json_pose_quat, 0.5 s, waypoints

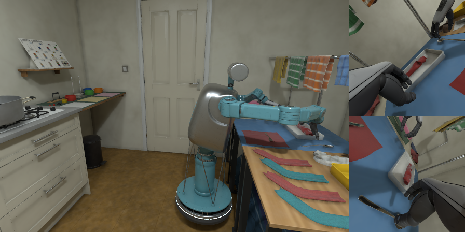R 683 -96 858, 36 0 -93, 22 97 8, 54, tips 15 12 125, 21 81 126, 4 82 126. L 520 202 892, 24 -2 -97, -97 6 -24, 21, tips 15 -29 124, 21 -64 126, 4 -65 125. Base. Camera 3 -1363 1322, -18 94 -29, 98 18 0
{"right": {"position": [0.683, -0.096, 0.858], "rotation": [0.184, 0.114, 0.976, 0.019], "gripper": 0.054, "thumb": [0.015, 0.012, 0.125], "index": [0.021, 0.081, 0.126], "middle": [0.004, 0.082, 0.126]}, "left": {"position": [0.520, 0.202, 0.892], "rotation": [0.082, -0.678, 0.725, -0.089], "gripper": 0.021, "thumb": [0.015, -0.029, 0.124], "index": [0.021, -0.064, 0.126], "middle": [0.004, -0.065, 0.125]}, "base": [0.000, 0.000, 0.000]}

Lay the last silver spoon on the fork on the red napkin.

{"right": {"position": [0.750, -0.109, 0.827], "rotation": [0.208, 0.008, 0.978, 0.001], "index": [0.021, 0.082, 0.126]}, "left": {"position": [0.520, 0.201, 0.892], "index": [0.022, -0.064, 0.125]}}
